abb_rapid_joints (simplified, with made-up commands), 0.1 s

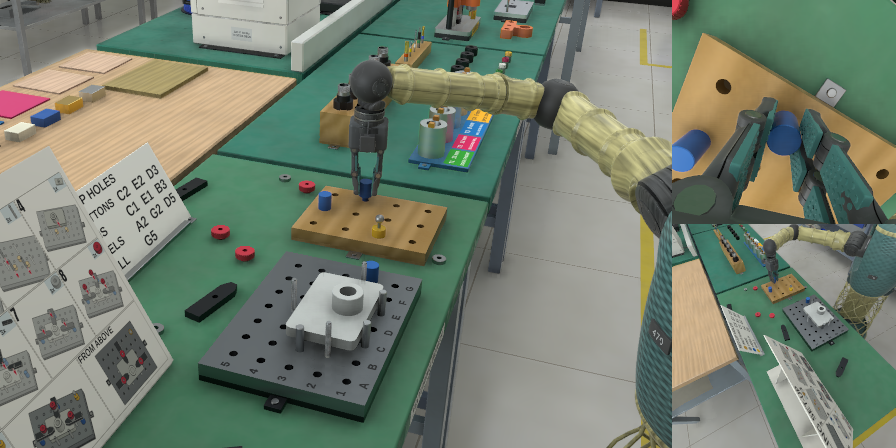R joints 150 93 41 110 -88 -102 -59, 551 -631 71, 0 0 -100, -98 21 1, 25. Torso joints 583. Base. Camera 842 889 815, -13 -87 -48, -99 13 3
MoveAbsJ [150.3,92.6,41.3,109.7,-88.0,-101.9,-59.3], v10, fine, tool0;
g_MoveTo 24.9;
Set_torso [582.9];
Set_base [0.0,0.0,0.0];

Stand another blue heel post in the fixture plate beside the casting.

MoveAbsJ [151.1,91.5,42.2,109.4,-86.8,-103.3,-58.8], v150, fine, tool0;
g_MoveTo 18.5;
